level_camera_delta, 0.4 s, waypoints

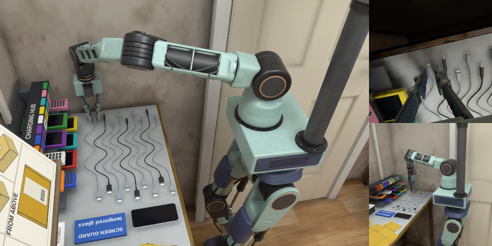R -330 899 1025, 0 100 0, 97 0 25, 19. Base. Camera 929, 2 67 74, 100 -3 0

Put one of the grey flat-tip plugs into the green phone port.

R500510500501500500481 B500500500
